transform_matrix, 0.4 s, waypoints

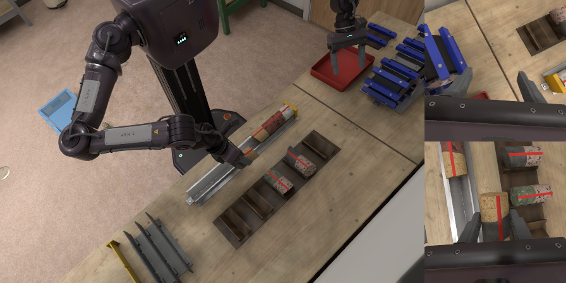R 477 -123 117, 24 43 -87, 97 -8 23, 47. L 515 335 176, 49 -30 -82, -52 -85 0, 75. Base. Camera 861 -377 982, -49 22 -84, 64 75 -18
right matrix: -0.026 0.970 0.242 0.477 0.898 -0.084 0.433 -0.123 0.440 0.228 -0.869 0.117; gripper: 0.047
left matrix: 0.696 -0.523 0.492 0.515 -0.429 -0.852 -0.300 0.335 0.576 -0.002 -0.817 0.176; gripper: 0.075
base: 0.000 0.000 0.000

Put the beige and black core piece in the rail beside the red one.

right matrix: -0.107 0.967 0.230 0.475 0.891 -0.009 0.454 -0.105 0.441 0.253 -0.861 0.118; gripper: 0.034
left matrix: 0.696 -0.523 0.492 0.515 -0.428 -0.852 -0.301 0.336 0.577 -0.002 -0.817 0.176
